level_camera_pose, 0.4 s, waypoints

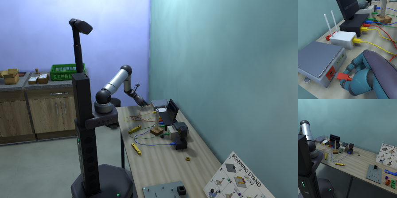R 7 1056 2101, 66 69 29, 40 1 -91, 5, tips 15 32 124, 16 59 126, 7 46 63, -11 43 56, -22 42 51. Base. Camera 1096, 1 43 90, 100 -2 0
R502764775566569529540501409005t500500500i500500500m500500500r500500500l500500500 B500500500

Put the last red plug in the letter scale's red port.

R504764777567571522529502404000t504515495i502484494m500499500l501499501
